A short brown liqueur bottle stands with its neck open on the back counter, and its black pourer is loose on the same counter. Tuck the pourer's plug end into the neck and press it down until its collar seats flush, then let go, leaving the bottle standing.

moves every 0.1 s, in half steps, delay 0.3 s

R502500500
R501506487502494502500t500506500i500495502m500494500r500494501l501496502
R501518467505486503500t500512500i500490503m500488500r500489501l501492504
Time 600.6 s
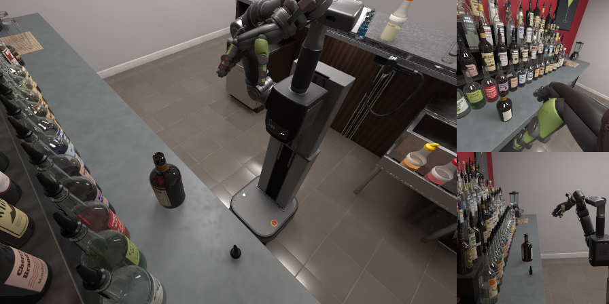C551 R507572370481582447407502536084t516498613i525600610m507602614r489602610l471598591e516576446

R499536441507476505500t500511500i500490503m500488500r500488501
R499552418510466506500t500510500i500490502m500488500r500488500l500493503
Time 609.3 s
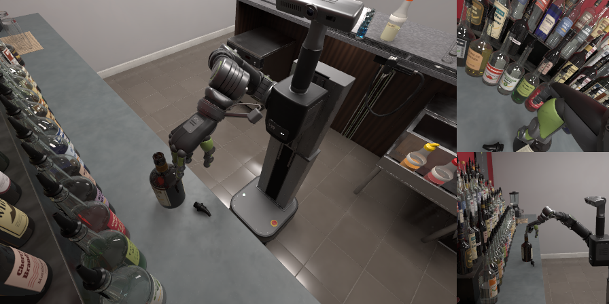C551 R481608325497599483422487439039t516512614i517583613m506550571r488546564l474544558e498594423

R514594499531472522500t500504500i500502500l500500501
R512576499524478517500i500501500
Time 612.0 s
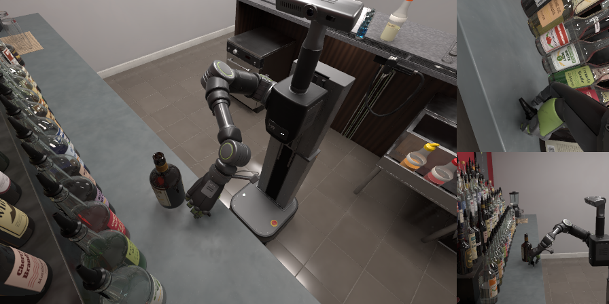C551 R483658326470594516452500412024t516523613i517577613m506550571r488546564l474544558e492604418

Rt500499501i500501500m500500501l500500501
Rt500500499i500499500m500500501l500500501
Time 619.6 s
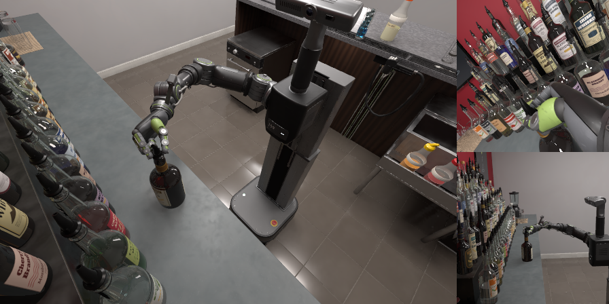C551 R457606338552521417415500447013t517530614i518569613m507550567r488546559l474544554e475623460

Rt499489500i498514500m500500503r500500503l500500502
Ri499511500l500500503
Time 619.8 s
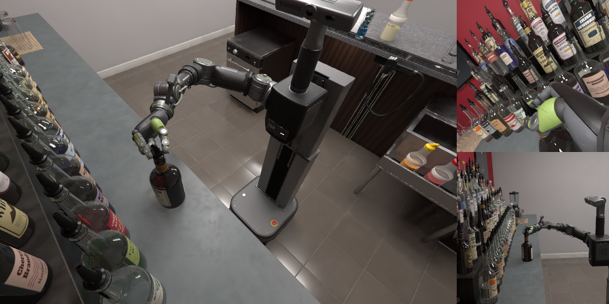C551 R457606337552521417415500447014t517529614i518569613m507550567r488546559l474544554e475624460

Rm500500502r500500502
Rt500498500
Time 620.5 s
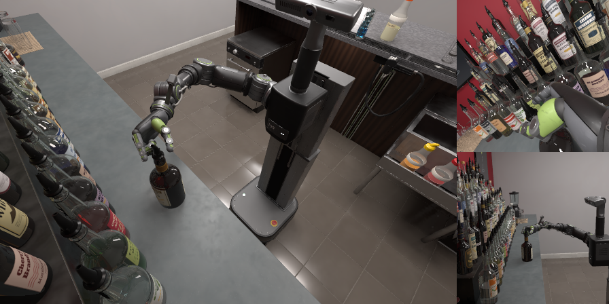C551 R457606337552521417415500447032t516518614i517582613m507550570r488546564l474544558e475623460

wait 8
R499496506
R495492515
R488488527
R481484537
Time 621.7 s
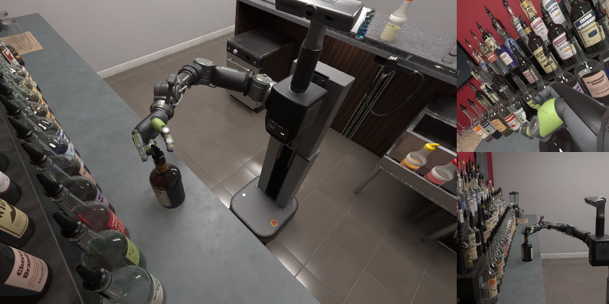C551 R457606338552521417415500447032t516518614i517582613m507550570r488546564l474544558e475623460

R476480542
R476478542
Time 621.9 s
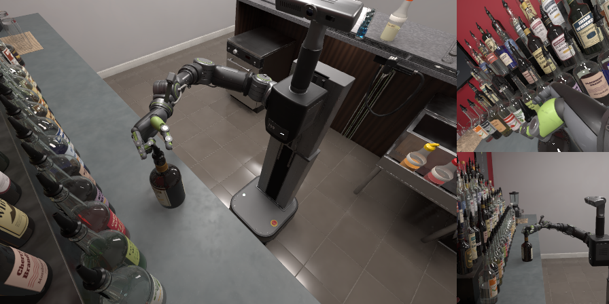C551 R456605339552521417415500447032t516518614i517582613m507550570r488546564l474544558e475624461

R484484532
R492490518
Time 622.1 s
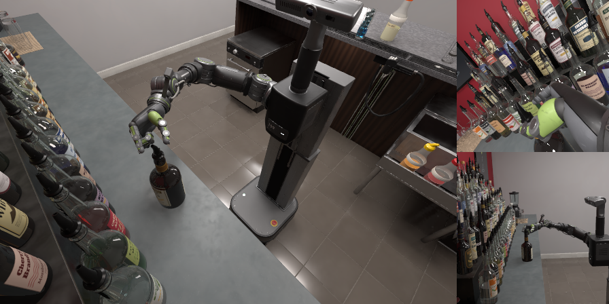C551 R454604343552521417415500447032t516518614i517582613m507550570r488546564l474544558e476624463

R499496506
hold
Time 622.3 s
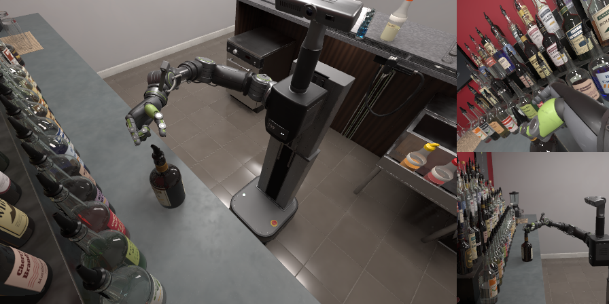C551 R451602348552520417415500447032t516518614i517582613m507550570r488546564l474544558e476625465

hold
Rt500499500i500501500m500500501
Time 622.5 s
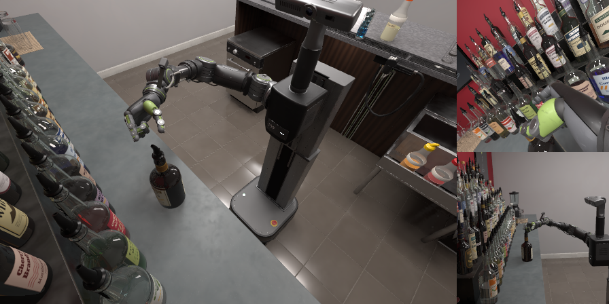C551 R450601349552521417415500447032t516518614i517582613m507550570r488546564l474544558e476625467

Rt500495500i501506499m499500510r500499504l500500501
Rt500488500i503512498m498510529r499499523l500498512
Rt500483500i505516497m499534540r498518543l499509530
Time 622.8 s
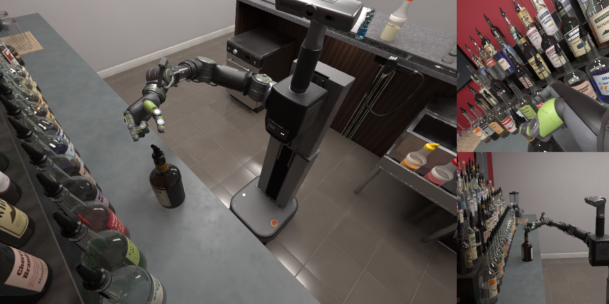C551 R450601349552521417415500447032t516518614i517582613m507550570r488546564l474544558e476625467

Rt500485500i505515497m501547532r499544542l497536536
Ri505510497r501550523l495550521
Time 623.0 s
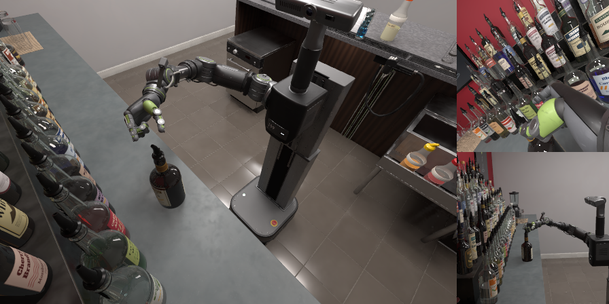C551 R450601349552521417415500447035t516515614i518584613m506549577r488545567l474544559e476625467

Rm502521502r502535504l497541503
Rm500511499r502517497l500520495
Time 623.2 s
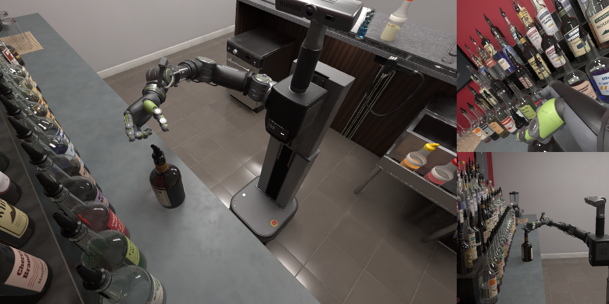C551 R450601349552521417415500447060t516504614i521593612m505568608r487552600l474546581e476625467

Rr501510497l501508496
R504494499505502503500t500505500i500494502m500495500r500497499l501499501
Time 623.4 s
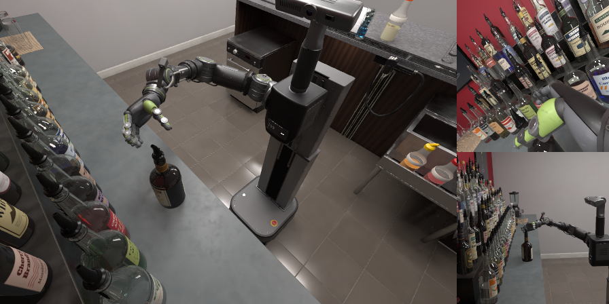C551 R450601349552521417415500447081t516499614i524598610m506594615r487589614l471582597e476625467

R504488499514506507500t500511500i500489503m500489500r500489500l501496502
R506478499526510515500t500510499i500488502m500489499r500487500
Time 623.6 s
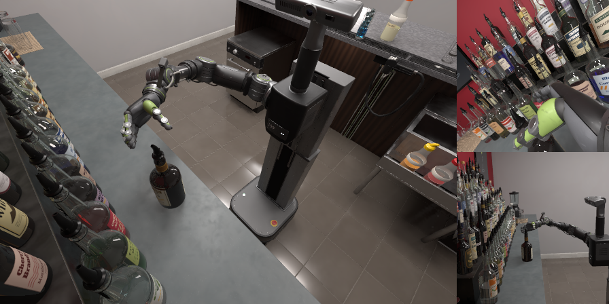C551 R450601349552521417415500447084t516498614i525597611m506600615r489598611l471593593e476625467

R507470496537512521500t500508499i500488501m500490499r500489500l500494502
R507462496542514524500t500509500i500491501m500488500r500494500l500496502
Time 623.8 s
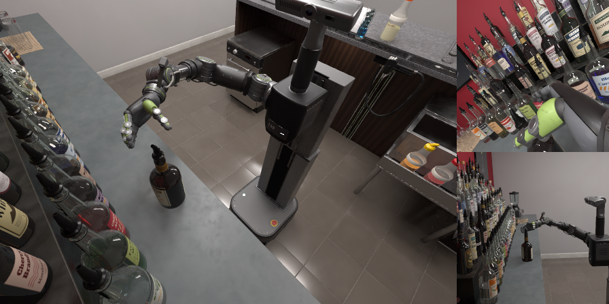C551 R450601349551523417415500448078t516501614i525593612m506597615r489596611l471593593e476625467

R509462494544516523500t500511500m500489500r500495500
R510460492544516525500t500511500i501500500m500495500r500495500l500495502
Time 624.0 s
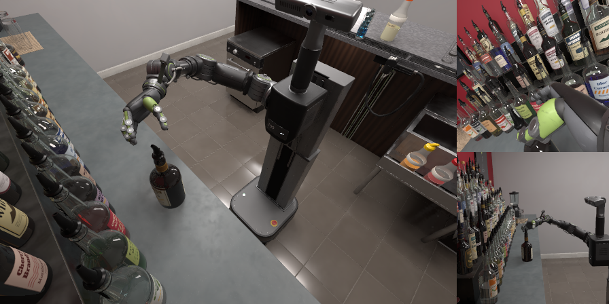C551 R450599349546534418413500451063t516509614i525585613m506590614r489587611l472590594e477622465

R512458489544516525500t500499500i500501500l501492502
R514458487544516525500t501503499i500496500m500497500
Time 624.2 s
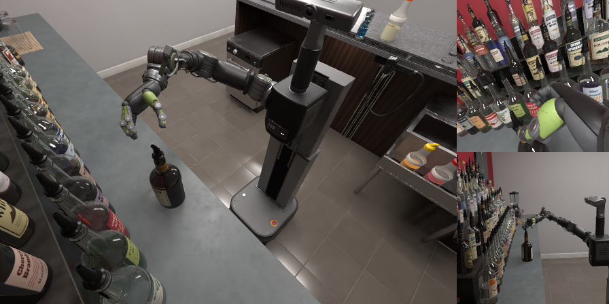C551 R451596349539549422411500455052t516513614i525580614m506583614r489583611l471587596e477616461

R517456482544516523500t500501500i500499500m500498500l500499500
R521458475544514523500t500503500i500499500m500501500l500499500
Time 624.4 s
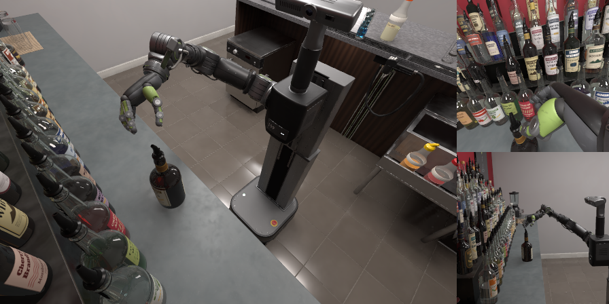C551 R451592348530564429408499460043t516520613i525578614m506579614r489580611l472584597e479610456

R529462463544514525500t500507499i500497500m500499500
R533482456540514524500t500502500i500501500m501500500l500503499
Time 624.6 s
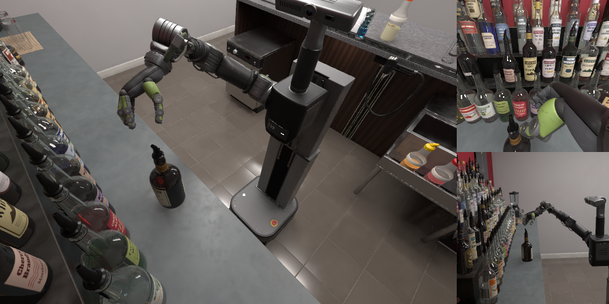C551 R452589347521576439406497465043t516519613i525577614m506578614r489579611l472580598e482603449

R535518454533512519500t500504500i500499500m500498500l500500501
R524546462523508513500t500498500i500502500m500501500l500498501
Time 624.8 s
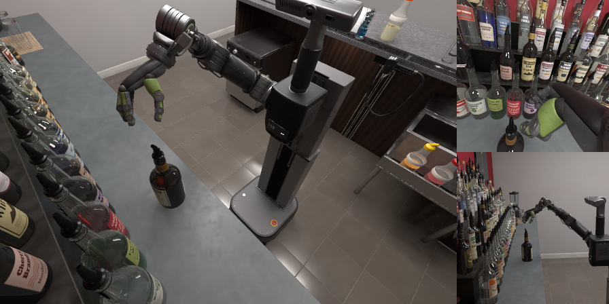C551 R453585345512586450405495469041t516521613i525577614m506579614r489579611l472580598e488596440

R511556477512504508500m500501500l500498501
R504552491t500498500m500501500
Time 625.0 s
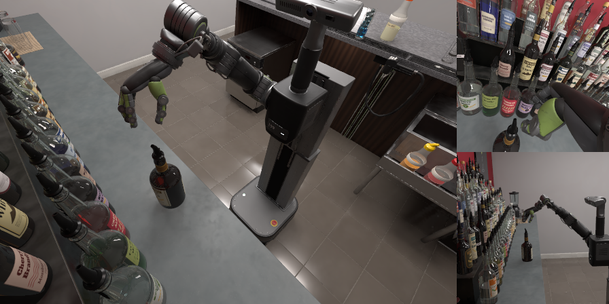C551 R456584341503592462404492473038t516523613i525576614m507578614r489579611l472581597e497592428

R502546500i500501500
R504542501
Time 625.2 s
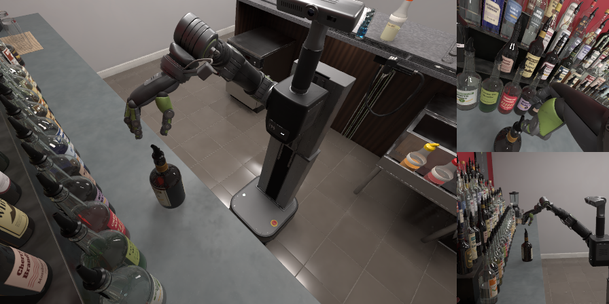C551 R458589337498595469404490475038t516523613i525577614m506578614r489579611l472580598e500592423

R504540499
R504536499
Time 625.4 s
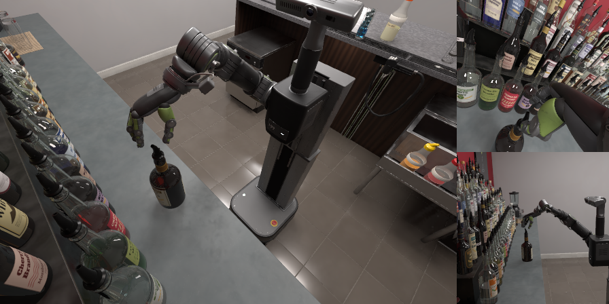C551 R458594337497595469404489475040t516522613i525577614m507578614r489579611l472579598e497593425

R502530502
R502520502
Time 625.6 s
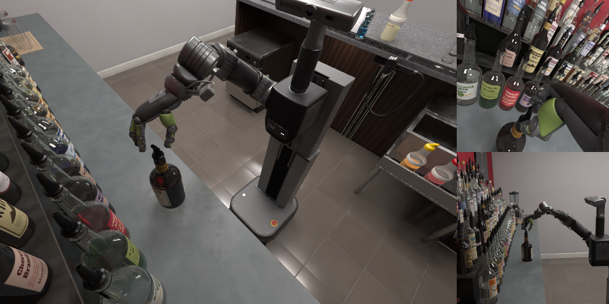C551 R458599337497595469404489475040t516522613i525578614m507578614r489579611l472579598e495594427

R504510501
R504504499
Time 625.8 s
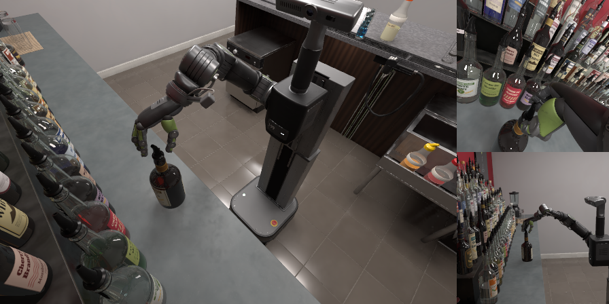C551 R458602337497595469404489475040t516522613i525578614m507578614r489579611l472579598e493595429

hold
hold
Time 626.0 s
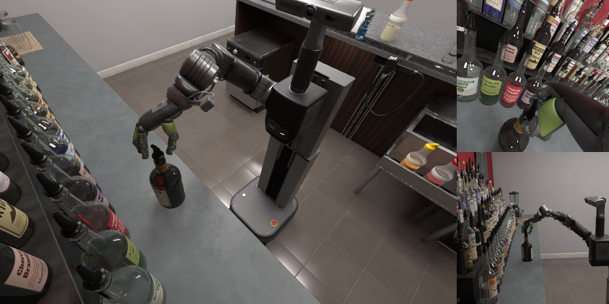C551 R458604337497595469404489475040t516522613i525578614m507578614r489579611l472579598e492595430

hold
Rt500502500i500497500m500498500r500497500l500497500
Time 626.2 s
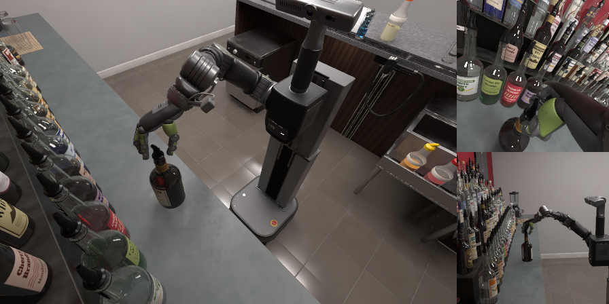C551 R458605337497595469404489475040t516522613i525578614m507578614r489579611l472579598e492596431

Rt500508500i500492500m500492500r500492500l500492501
Rt500502500i500499500m500499500r500495500l500495501
Rt500506499i500498500m500499500r500495500l500496501
Rt500502500i500496500m500496500r500496500l500502500
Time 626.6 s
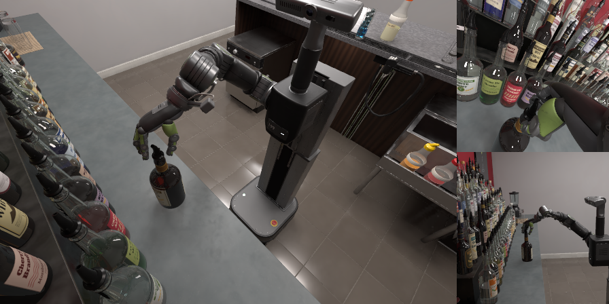C551 R458605337497595469404489475039t516522613i525577614m507578614r489578611l472578598e492596430

Rt500503500m500495500r500496500l500497500
Rt500502501i500495500m500495500l500496500
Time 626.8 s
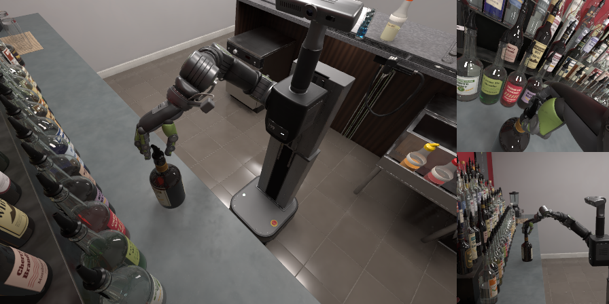C551 R458605337497595469404489475031t516526613i525573614m507574614r489573611l472574599e492596430

Rt500503501m500496500
Rt500500501i500499500m500499500
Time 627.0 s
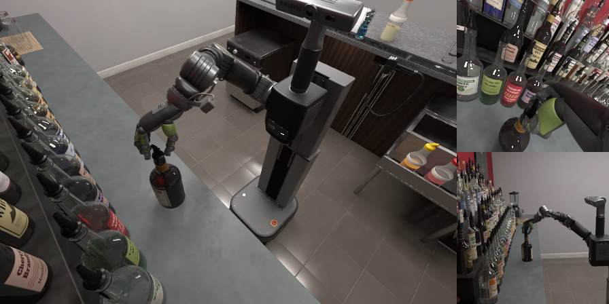C551 R458605337497595469404489475029t516528613i525572614m507574614r489571611l472573599e492596430

Rt500505499i500498500m500498500r500495500l500495500
Rt501510496i500496499m500497499
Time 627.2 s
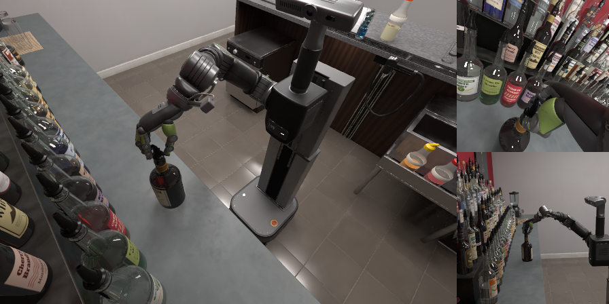C551 R458605337497595469404489475025t516529613i525569614m507570614r489569611l472571599e492596430

Rt501509497
Ri500496499m500496499r500496500l501497500
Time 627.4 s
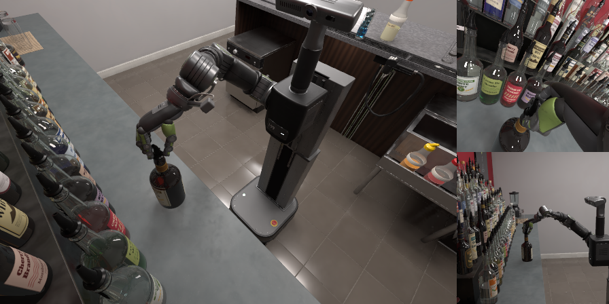C551 R458605337497595469404489475022t516530614i525567613m507569614r489568611l472569599e492596430

Rt501510497i499494499m500495499
Rt501511497
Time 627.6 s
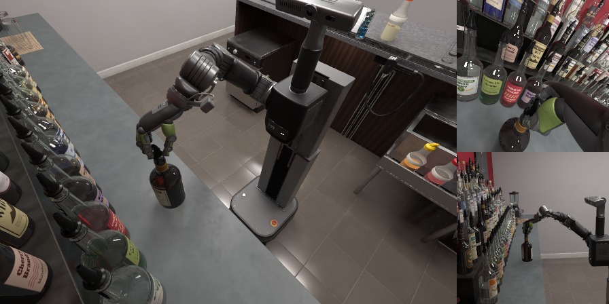C551 R458605337497595469404489475020t516532613i525566613m507569614r489565611l472566599e492596430

Rt501512497i499493499l500499500
hold
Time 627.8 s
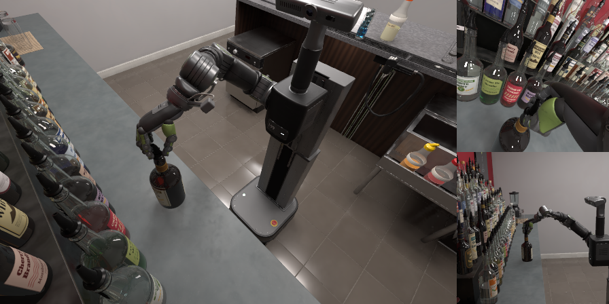C551 R458605337497595469404489475019t516532613i525566613m507569614r489563611l472565599e492596430

Rt502509497i500495499
Rt502507498i500497499m500497499
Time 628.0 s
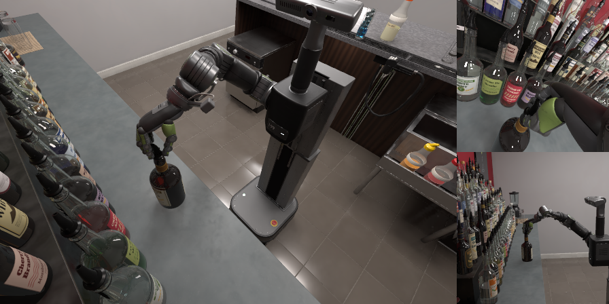C551 R458605337497595469404489475019t516532613i525566613m507568614r489561611l472563599e492596430

Rt501505499i500498500
Rt501504499i499500500m500498499
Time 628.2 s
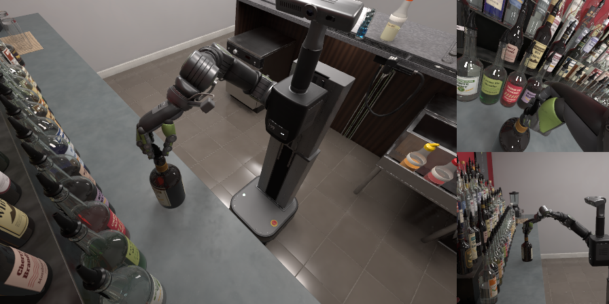C551 R458605337497595469404489475019t516532613i525565613m507568614r489561611l472563599e492596430

Rt501503499i500501500
R504500501t502508498i500498500m500497500
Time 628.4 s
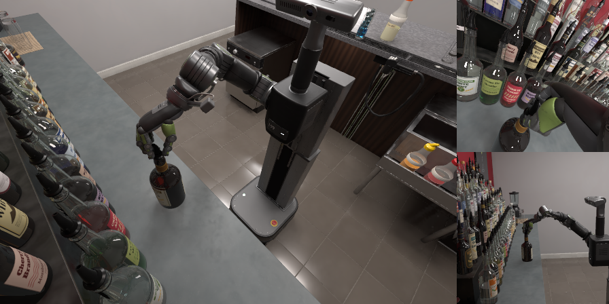C551 R458605337497595469404489475019t516532613i525565613m507568614r489561611l472563599e492596430

R504502501t502517495i499493499m499494499
R504506499t503526489i499488497m499492497
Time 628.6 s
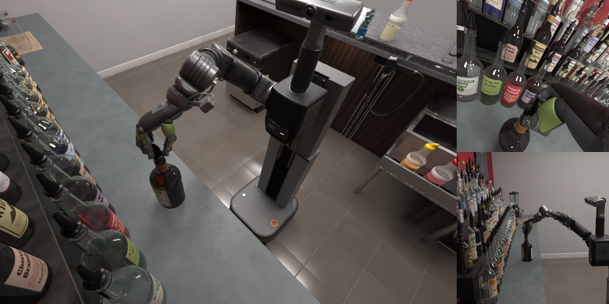C551 R458605337497595469404489475019t516531613i525565613m507568614r489561611l472563599e492596430

R502512498t503526489i498487497m499491497
R502520498t503524490
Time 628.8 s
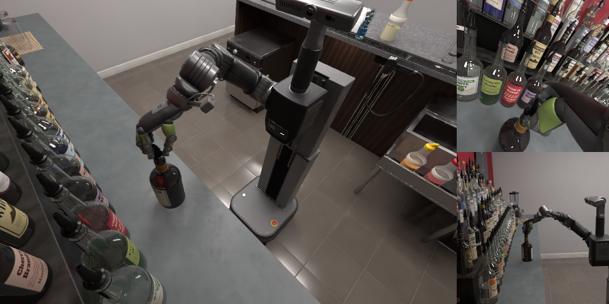C551 R458605337497595469404489475020t516531613i525565613m507568614r489561611l472563599e492596430

R500528498t504522491i499489497
R499534496t503520492i499489497m500492497
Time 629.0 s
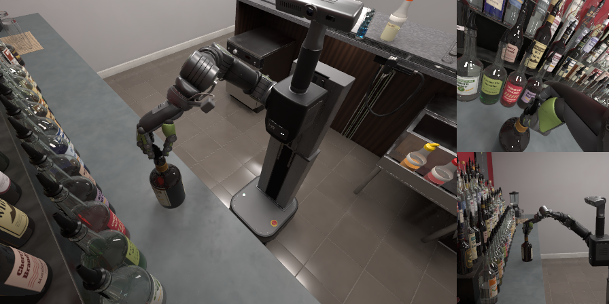C551 R458605337497595469404489475017t516533613i525565613m506568614r489561611l472563599e491596431

R497540495i499489497m500493498
R496542493t502522491i498487497m500492498
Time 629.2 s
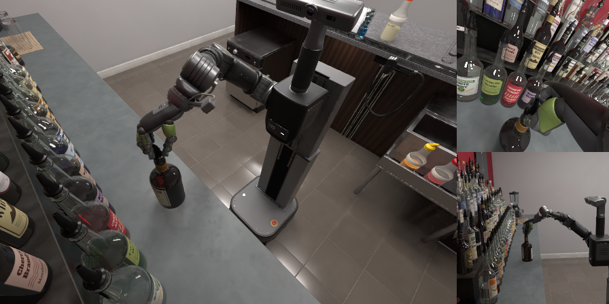C551 R458605337497595468404489475017t516534613i525565613m506568614r489561611l472563599e491596431

Rt504528486i498482495m500489497
Rt505532482i497478494m500487496
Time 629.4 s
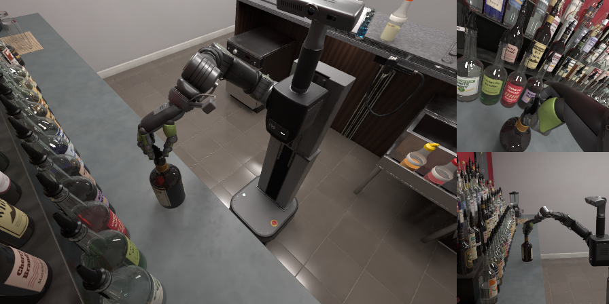C551 R459606337497595467404488475017t517535612i526567613m506569614r489561611l472563599e491596432

hold
R494534491t504531483
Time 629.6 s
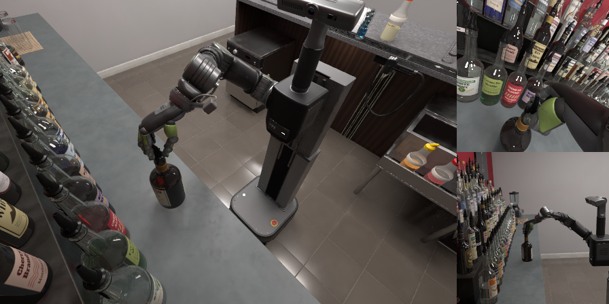C551 R459606337496594467404487475017t517536612i526568614m506570614r489561611l472563599e490596432

R494522493i498479494
R497512495t504529485i498480495m500488497
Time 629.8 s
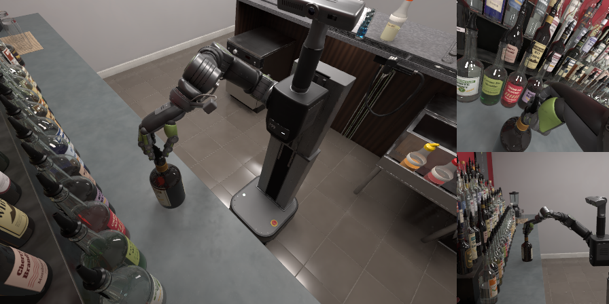C551 R459606337497594467404488475017t518536612i526568614m506570614r489561611l472563599e490596432

R497502497t503528486i498482495m500489497
R500498498t503525488i497485496m500491497
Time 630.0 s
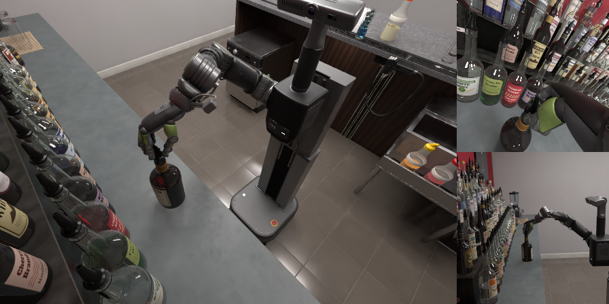C551 R459606337497594467404488475017t517536612i525568613m506570614r489561611l472563599e490596432

Rt502522491i498487497
Rt502520492i498488497m500492498
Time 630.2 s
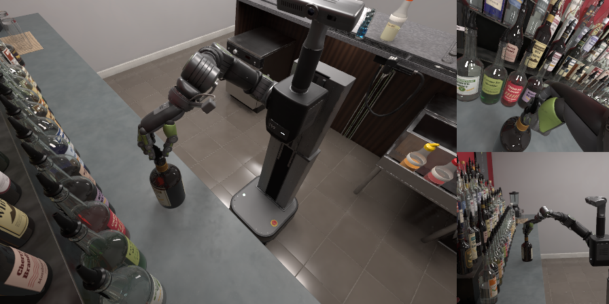C551 R459606337498595468404489475016t517535612i526566613m506569614r489561611l472563599e491596431

Rt503520492
Rt503520492i499489498m500493498
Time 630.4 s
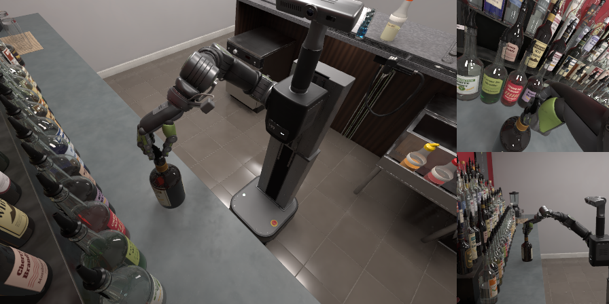C551 R459605337498595469404490475016t517535612i526566613m507569614r489561611l472563599e491596431

R502500500t501512496i499495499m500495499
R502498500t501505499i500498500m500499500
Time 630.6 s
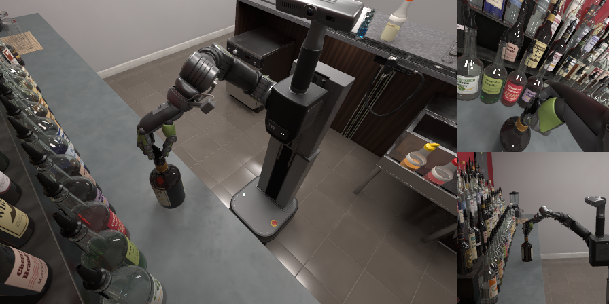C551 R458605337498595469404490475017t516534612i525566613m507569614r489561611l472563599e491596431

R502494500t500501500i500499500m500499500
R502490500t500503500i499498500m500497499
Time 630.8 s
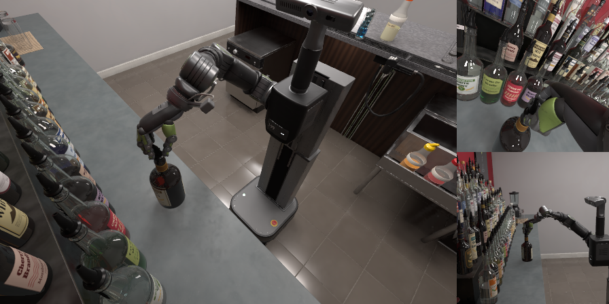C551 R458605337498595469404490475017t516534613i525565613m507568615r489561611l472563599e491596431

R504488499t500507499i499496500
R506486499
